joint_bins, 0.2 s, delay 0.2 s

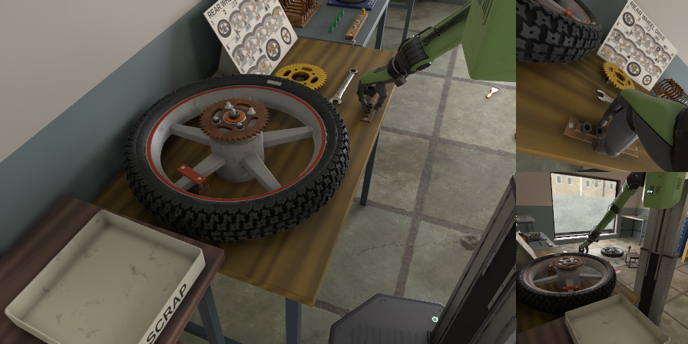R joints -39 47 77 -12 63, 210 -532 25, -3 -6 -100, 90 -44 0, 13, tips 15 27 124, 15 67 125, 7 42 73, -10 40 66. Torso joints 896. Base. Camera 272 550 777, 19 -69 -70, -97 -22 -6

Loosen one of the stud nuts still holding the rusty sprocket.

121 135 139 119 140 27 128 129 128 128 127 128 128 128 128 128 128 128 128 128 128 128
